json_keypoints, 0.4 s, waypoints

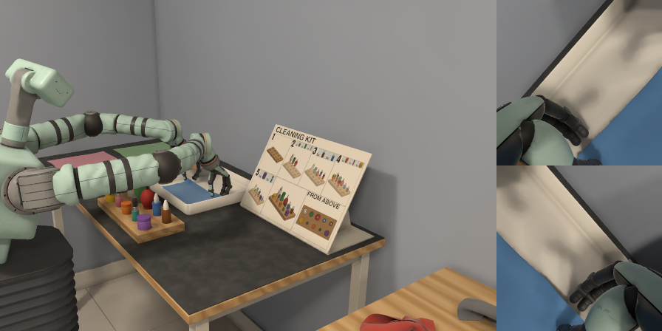R 720 -87 830, -15 -1 -99, 99 1 -15, 26, tips 13 20 104, 18 59 105, 4 59 105. L 718 109 831, -15 0 -99, -99 -1 15, 27, tips 13 -20 104, 18 -59 105, 3 -59 105. Base. Camera -93 -1449 1461, 54 78 -32, 82 -57 0
{"right": {"points": [738.0, -86.8, 948.9, 696.8, -87.8, 833.8, 742.4, -87.2, 826.7], "thumb": [12.9, 19.9, 104.0], "index": [17.9, 58.5, 105.3], "middle": [3.7, 58.9, 104.9]}, "left": {"points": [736.4, 109.3, 949.8, 695.2, 108.8, 834.7, 741.2, 109.3, 827.7], "thumb": [12.6, -19.8, 104.2], "index": [17.6, -58.8, 105.1], "middle": [3.4, -59.1, 104.9]}, "base": [0.0, 0.0, 0.000]}

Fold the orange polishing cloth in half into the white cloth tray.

{"right": {"points": [696.1, -88.7, 1066.9, 673.4, -88.9, 946.8, 719.5, -88.6, 946.9], "thumb": [12.8, 20.1, 104.0], "index": [17.9, 59.2, 105.2], "middle": [4.0, 59.7, 105.3]}, "left": {"points": [696.5, 108.1, 1067.3, 672.7, 107.6, 947.4, 719.1, 108.2, 947.2], "thumb": [12.9, -19.1, 104.2], "middle": [3.9, -59.7, 105.2]}, "base": [0.0, -0.1, 0.000]}
